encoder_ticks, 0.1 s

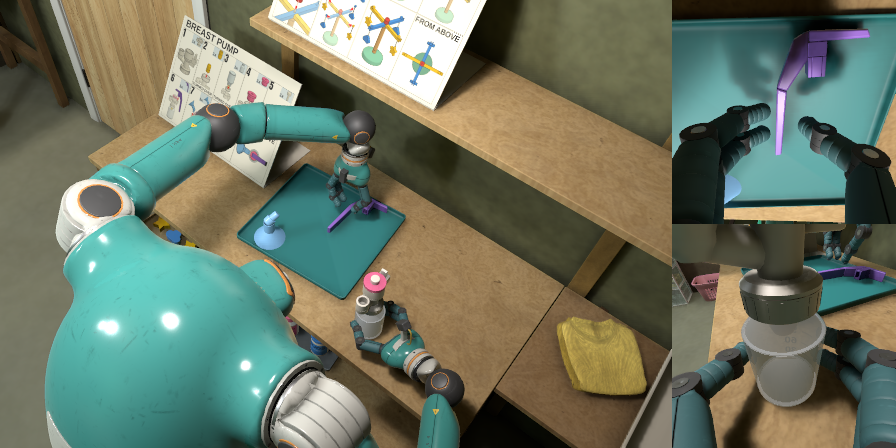R joints 5 39 -16 111 -81 50 -161, 362 -107 44, 28 91 -31, 96 -29 0, 55, tips 0 -36 145, 12 36 147, -12 37 146. L joints 85 32 -74 57 -93 82 -47, 570 116 58, -7 -2 -100, 2 -100 2, 25, tips 0 22 145, 12 -20 147, -12 -20 147. Torso joints 474. Base. Camera -212 -392 1176, 51 35 -79, 62 -78 6
2104,2491,1870,3316,1123,2614,216,55,0,-36,145,12,36,147,-12,37,146,3019,2414,1200,2700,996,2986,1512,25,0,22,145,12,-20,147,-12,-20,147,474,0,0,2048

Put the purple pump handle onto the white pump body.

2104,2491,1869,3315,1123,2614,216,40,0,-9,137,12,15,143,-12,13,139,3018,2413,1195,2703,986,2980,1518,25,0,21,145,12,-20,147,-12,-21,147,474,0,0,2048
